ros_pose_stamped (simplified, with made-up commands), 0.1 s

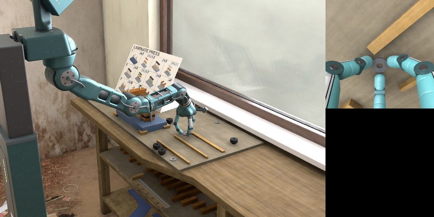R 696 73 30, 0 0 -100, -94 -34 0, 28, tips 0 -22 152, 20 11 152, -20 11 152. Base. Camera -389 -1536 926, 47 80 -37, 86 -51 0
pose: {position: {x: 0.6963, y: 0.0735, z: 0.0296}, orientation: {x: -0.820, y: 0.573, z: -0.002, w: 0.000}}
gripper: {position: 0.0284}
thumb: {thumb_x: 0.0000, thumb_y: -0.0224, thumb_z: 0.1522}
index: {index_x: 0.0196, index_y: 0.0113, index_z: 0.1522}
middle: {middle_x: -0.0195, middle_y: 0.0113, middle_z: 0.1520}
base: {forward: 0.0000, left: 0.0000, turn_left: 0.000}

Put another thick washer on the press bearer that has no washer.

pose: {position: {x: 0.6965, y: 0.0733, z: 0.0255}, orientation: {x: -0.820, y: 0.573, z: -0.001, w: 0.000}}
gripper: {position: 0.0271}
thumb: {thumb_x: 0.0000, thumb_y: -0.0203, thumb_z: 0.1531}
index: {index_x: 0.0174, index_y: 0.0102, index_z: 0.1531}
middle: {middle_x: -0.0187, middle_y: 0.0104, middle_z: 0.1529}
base: {forward: -0.0001, left: 0.0000, turn_left: 0.000}
